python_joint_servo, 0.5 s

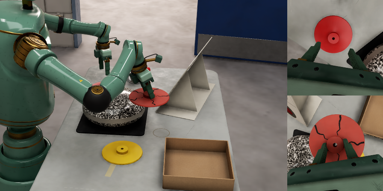R joints 70 52 -56 116 100 -112 82, 518 -243 217, 34 7 -94, 15 -99 -2, 45. L joints 56 55 -57 117 106 -116 -78, 432 262 112, 2 -2 -100, 16 -99 2, 80. Torso joints 288. Base. Camera 74 -1718 990, 25 86 -46, 96 -27 1
right.servo_j([1.215, 0.911, -0.970, 2.023, 1.743, -1.948, 1.432])
right.gripper.move(0.045)
left.servo_j([0.981, 0.954, -1.001, 2.035, 1.847, -2.033, -1.364])
left.gripper.move(0.080)
torso.move(0.288)
base.move(0.000, 0.000, 0.000)

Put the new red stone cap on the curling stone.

right.servo_j([1.159, 0.984, -0.820, 1.721, 1.738, -1.840, 0.996])
right.gripper.move(0.035)
left.servo_j([0.981, 0.955, -1.002, 2.029, 1.858, -2.033, -1.369])
